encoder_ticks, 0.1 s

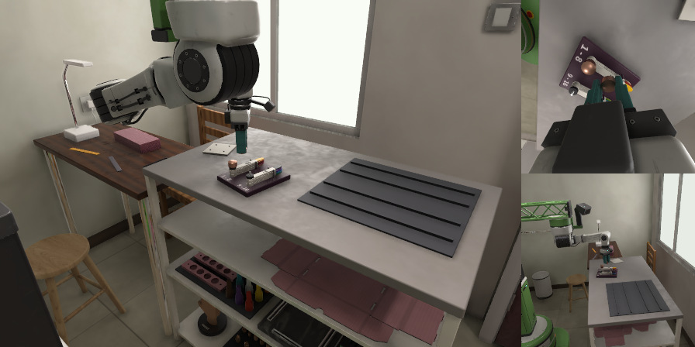R joints -95 72 88 115 -74 -99 -144, 638 224 948, 1 1 -100, 82 58 1, 26. Torso joints 440. Base. Camera -81 -412 1321, 71 56 -44, 61 -79 -1
969,2871,3050,3361,1203,922,407,26,440,0,0,2048

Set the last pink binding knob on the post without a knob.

954,2847,3066,3464,1209,892,258,21,441,0,0,2048
